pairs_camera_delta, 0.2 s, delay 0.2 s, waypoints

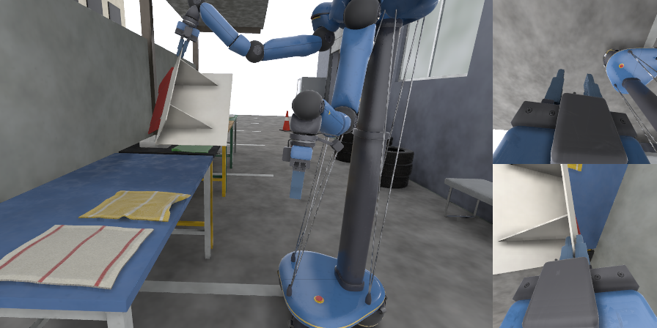R -294 -488 1165, -37 89 25, -88 -26 -40, 7. L 131 72 693, -10 98 19, 21 -16 96, 40. Base. Camera 1232, 3 -97 -26

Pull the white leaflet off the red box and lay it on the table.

R: position x=+1 y=-2 z=-1 rotation rx=+3.6 ry=-6.6 rz=-2.3 grip=-7 | L: position x=+0 y=+0 z=-1 | base forward=+0 left=+0 turn_left=+0.0
